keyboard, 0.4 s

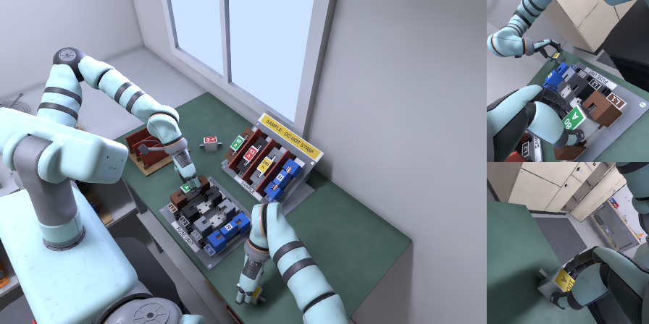R 17 767 253, 0 100 0, -51 0 -86, 30, tips 13 17 105, 18 60 105, 4 60 105. L -162 732 543, 0 100 0, -66 0 75, 28, tips 12 -19 104, 17 -60 106, 3 -60 106. Base. Camera 803, 0 76 66, 100 0 0

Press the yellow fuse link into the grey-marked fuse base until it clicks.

R> f1 x18 thumb 0 6 -1 index 0 -3 0 middle 0 -2 0 L> a1 r35 w12 i1 e3 l1 z10 thumb 0 4 0 index 0 -5 -1 middle 0 -5 -1
